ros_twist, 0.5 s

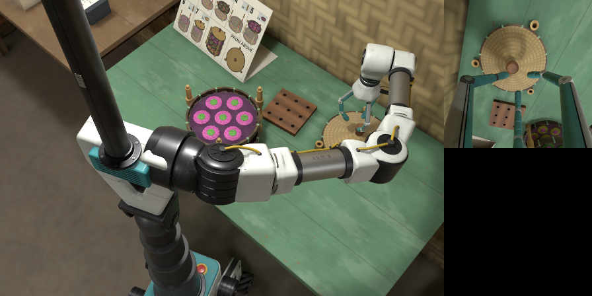R 580 -438 139, -1 1 -100, -86 50 1, 47, tips 0 -30 199, 26 15 199, -26 15 199. Base. Camera -448 -456 1494, 48 24 -84, 38 -92 -5

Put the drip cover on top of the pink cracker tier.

twist: {linear: {x: 0.014, y: -0.020, z: -0.011}, angular: {x: 0.00, y: 0.00, z: 0.00}}
gripper: {position: 0.048}
thumb: {thumb_x: 0.000, thumb_y: 0.000, thumb_z: 0.000}
index: {index_x: 0.000, index_y: 0.000, index_z: 0.000}
middle: {middle_x: 0.000, middle_y: 0.000, middle_z: 0.000}
cmd_vel: {linear: {x: 0.000, y: 0.000}, angular: {z: 0.000}}
